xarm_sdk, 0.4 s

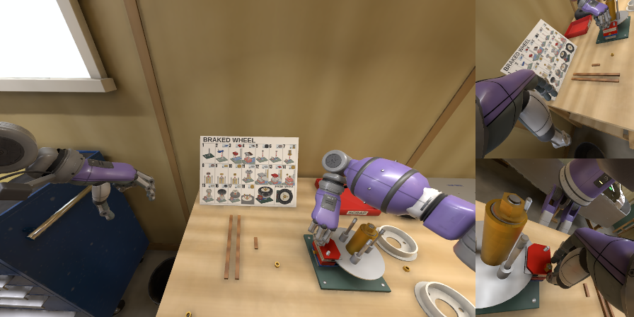R 448 -241 917, 1 4 -100, -90 45 1, 13, tips 15 36 124, 19 73 127, 6 55 125, -10 41 66. L 423 273 1066, 0 0 -100, -70 71 0, 75, tips 15 -2 125, 24 -92 126, 7 -92 126, -10 -40 66. Base. Head 1 33. Camera 160 6 1374, 84 2 -54, 2 -100 0
right.set_servo_cartesian([447.6, -240.8, 916.7, 179.5, 2.1, -116.5])
right.set_gripper_position(113)
right.move_thumb(15.3, 36.4, 124.2)
right.move_index(19.4, 73.1, 127.3)
right.move_middle(5.9, 55.3, 125.3)
right.move_ring(-9.8, 40.6, 65.8)
left.set_servo_cartesian([422.5, 273.2, 1066.5, -179.8, -0.1, -135.3])
left.set_gripper_position(660)
left.move_thumb(15.4, -2.1, 124.5)
left.move_index(24.2, -91.7, 125.7)
left.move_middle(6.5, -91.6, 125.6)
left.move_ring(-9.8, -40.0, 65.7)
base.move(0.0, 0.0, 0.0)
head.move(1.1, 32.8)

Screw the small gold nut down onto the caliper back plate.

right.set_servo_cartesian([443.2, -256.6, 913.9, 180.1, 0.3, -151.4])
right.set_gripper_position(0)
right.move_thumb(15.3, 40.3, 124.2)
right.move_index(23.6, 64.3, 125.4)
right.move_middle(6.0, 50.8, 125.1)
right.move_ring(-9.8, 40.6, 65.9)
left.set_servo_cartesian([421.9, 270.3, 1067.5, -179.9, 0.0, -135.3])
left.set_gripper_position(657)
left.move_index(24.2, -91.8, 125.7)
left.move_middle(6.5, -91.8, 125.6)
left.move_ring(-9.8, -40.1, 65.1)
base.move(-0.1, -0.3, -0.1)
head.move(1.3, 32.7)
